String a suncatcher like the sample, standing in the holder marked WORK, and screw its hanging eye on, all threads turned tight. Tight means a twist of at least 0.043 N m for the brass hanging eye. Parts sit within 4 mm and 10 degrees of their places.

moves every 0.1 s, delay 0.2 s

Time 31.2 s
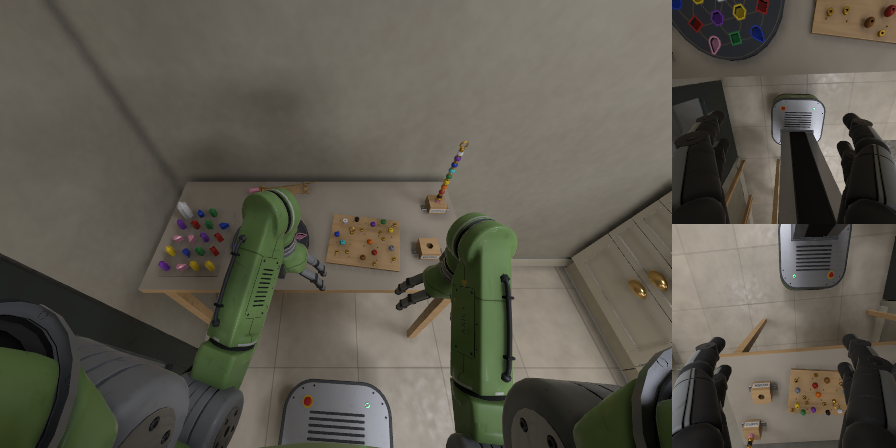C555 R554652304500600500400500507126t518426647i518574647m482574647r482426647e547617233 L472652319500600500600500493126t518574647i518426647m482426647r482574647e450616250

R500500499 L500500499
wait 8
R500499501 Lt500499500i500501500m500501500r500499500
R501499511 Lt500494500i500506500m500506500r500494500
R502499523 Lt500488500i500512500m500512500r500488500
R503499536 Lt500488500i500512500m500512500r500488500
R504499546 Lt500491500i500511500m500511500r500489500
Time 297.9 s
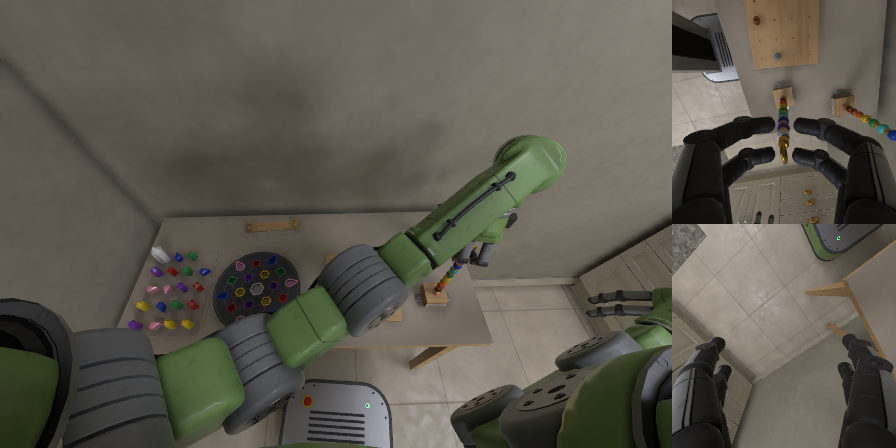C555 R660652289500600500418500557126t518426647i518574647m482574647r482426647e589602259 L570632327500600500521500598018t518517630i518483630m482483631r482517630e506589285

L476489506i500498500
L463495511
L455501514
L454510514e472510500
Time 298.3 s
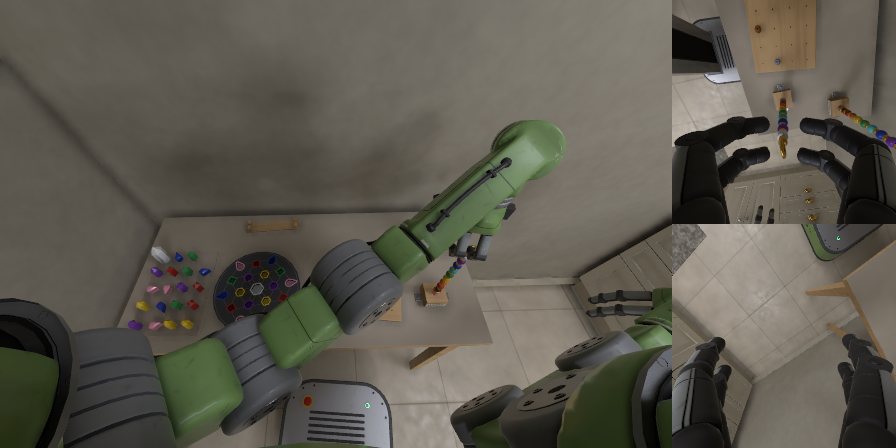C555 R660652289500600500418500557126t518426647i518574647m482574647r482426647e589602259 L562626329500600501521499598030t518523630i518477630m482477631r482523630e500587286

Re501500501 L456517513e473511498
L460521511e476514498
L466521510e479513499
L475516507e486509500
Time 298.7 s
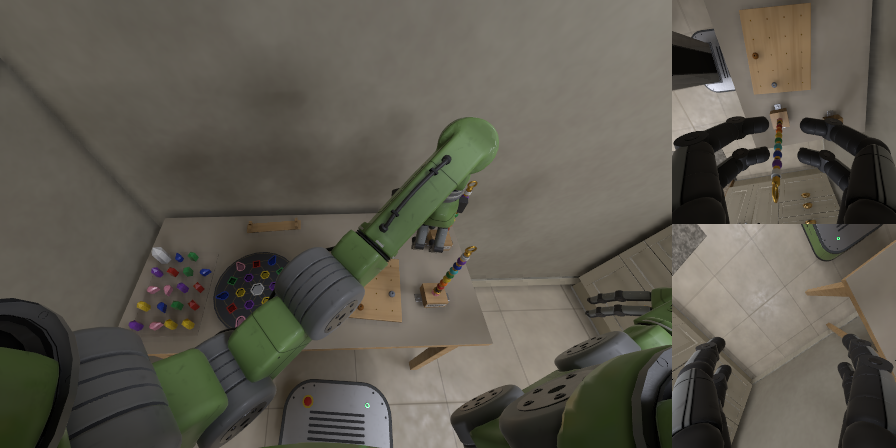C555 R660652289500600500418500557126t518426647i518574647m482574647r482426647e590603259 L546631334501600500521499598030t518523630i518477630m482477631r482523630e491592285

L483510504e491507500
L491505501e497504501
L497500500500499500500e500500502
Le501499502
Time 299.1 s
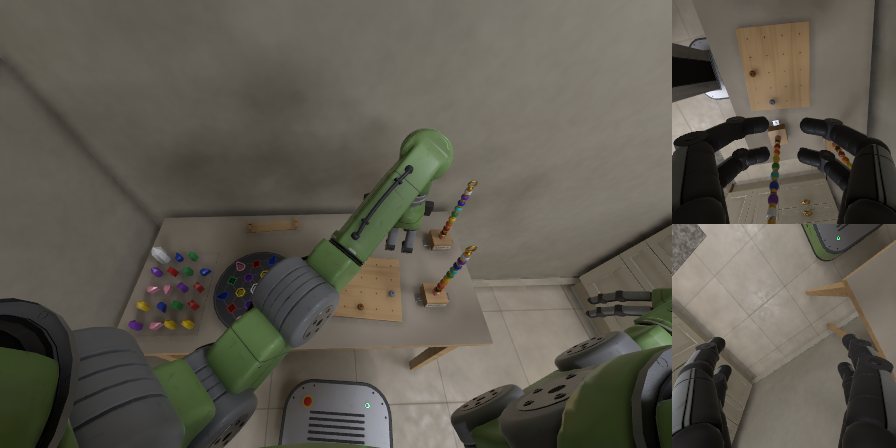C555 R660652289500600500418500557126t518426647i518574647m482574647r482426647e590603259 L535638338500600500521500598030t518523630i518477630m482477631r482523630e483596284

hold
hold
hold
hold
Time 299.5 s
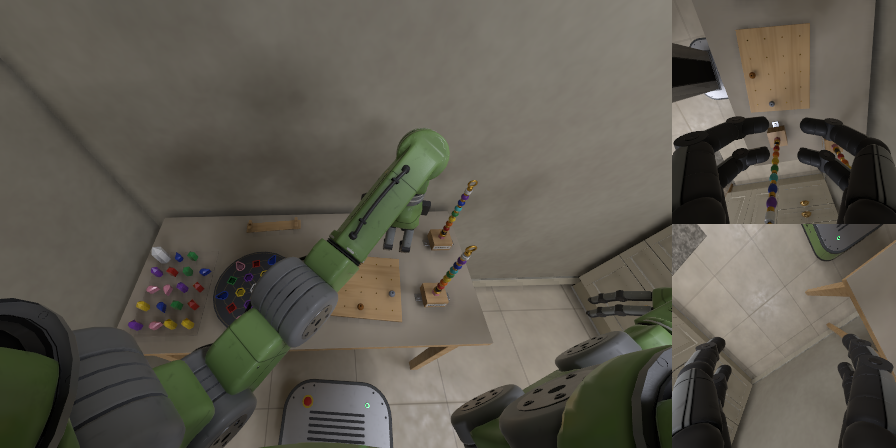C555 R660652289500600500418500557126t518426647i518574647m482574647r482426647e590603259 L534638339500600500520500598030t518523630i518477630m482477631r482523630e483596284

hold
hold
hold
hold
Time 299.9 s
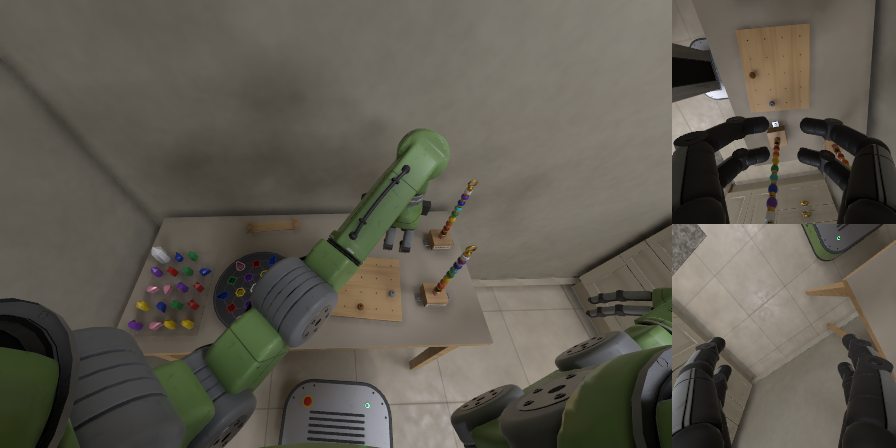C555 R660652289500600500418500557126t518426647i518574647m482574647r482426647e590603259 L534638338500600500520500598030t518523630i518477630m482477631r482523630e483596284

hold
hold
hold
hold
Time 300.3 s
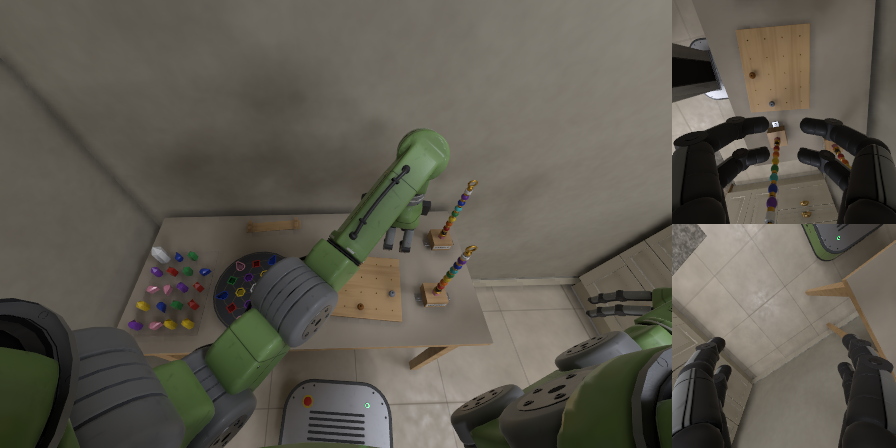C555 R660652289500600500418500557126t518426647i518574647m482574647r482426647e590603259 L534638338500600500520500598030t518523630i518477630m482477631r482523630e483596284

done
